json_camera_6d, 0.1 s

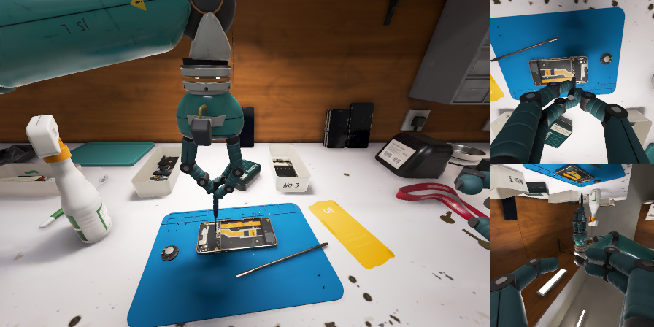R 220 33 180, -87 -23 43, -49 42 -76, 33, tips 0 -26 130, 12 25 131, -12 24 131. L -49 36 302, -1 88 48, -100 -1 0, 0, tips 0 9 145, 12 -7 147, -12 3 143. Base. Head -1 29. Camera 1047, 0 -88 -48
{"right": {"position": [0.220, 0.033, 0.180], "rotation": [0.004, 0.877, 0.481, -0.490, 0.421, -0.763], "gripper": 0.033, "thumb": [0.000, -0.026, 0.130], "index": [0.012, 0.025, 0.131], "middle": [-0.012, 0.024, 0.131]}, "left": {"position": [-0.049, 0.036, 0.302], "rotation": [-0.003, 0.479, -0.878, -1.000, -0.012, -0.003], "gripper": 0.000, "thumb": [0.000, 0.009, 0.145], "index": [0.012, -0.007, 0.147], "middle": [-0.012, 0.003, 0.143]}, "base": [0.000, 0.000, 0.000], "head": [-0.010, 0.498]}

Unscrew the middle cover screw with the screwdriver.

{"right": {"position": [0.220, 0.033, 0.180], "rotation": [0.004, 0.877, 0.481, -0.490, 0.421, -0.763], "gripper": 0.034, "thumb": [0.000, -0.026, 0.130], "index": [0.012, 0.025, 0.131], "middle": [-0.012, 0.025, 0.131]}, "left": {"position": [-0.047, 0.038, 0.297], "rotation": [-0.435, 0.431, -0.790, -0.900, -0.218, 0.377], "gripper": 0.000, "thumb": [0.000, -0.004, 0.140], "index": [0.012, 0.010, 0.139], "middle": [-0.012, 0.006, 0.142]}, "base": [0.000, 0.000, 0.000], "head": [-0.010, 0.495]}
